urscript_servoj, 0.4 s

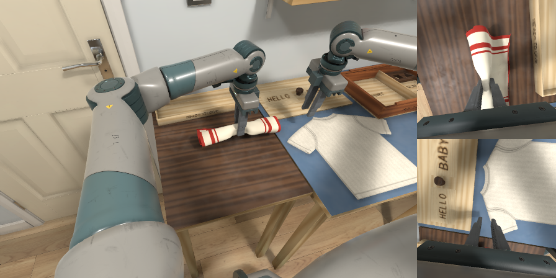R joints 83 53 -80 109 -98 92 -34, 602 -304 97, 10 0 -100, -99 1 -10, 26. L joints 84 10 -86 89 -96 93 -12, 599 -43 70, 0 0 -100, 100 -1 0, 22. Torso joints 625. Base. Camera 104 182 598, 66 -15 -73, -25 -97 -2
servoj([1.4444, 0.9174, -1.4044, 1.8940, -1.7103, 1.6003, -0.5944]) # right
rq_move(203) # right
servoj([1.4662, 0.1742, -1.4993, 1.5527, -1.6791, 1.6192, -0.2116]) # left
rq_move(212) # left
set_torso([0.625])
set_base([0.000, 0.000, 0.0000])

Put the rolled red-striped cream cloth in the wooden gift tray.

servoj([1.4446, 0.9166, -1.4048, 1.8932, -1.7107, 1.6008, -0.5943]) # right
servoj([1.5491, 0.2219, -1.4542, 1.4577, -1.6289, 1.6684, -0.3366]) # left
rq_move(217) # left
set_base([0.000, 0.000, -0.0001])
